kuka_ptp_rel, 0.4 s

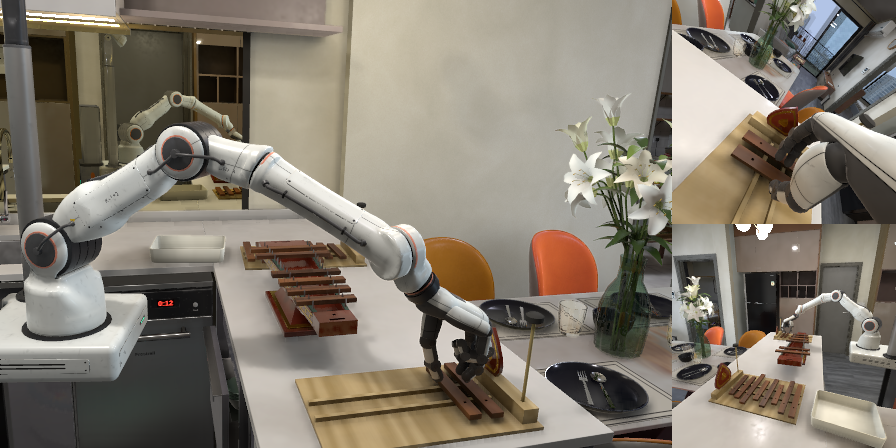R joints 21 48 68 25 39 -64, 832 -194 65, 4 0 -100, 99 16 4, 34, tips 21 39 177, 34 94 178, 9 94 178, -14 57 94, -31 56 84. Torso joints 585. Base. Camera 476 -1143 589, 12 96 -24, 99 -11 5

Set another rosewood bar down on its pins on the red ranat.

PTP_REL {A1 -0.02, A2 1.79, A3 -0.19, A4 1.43, A5 -0.80, A6 -0.91}
GRIP(34.1)
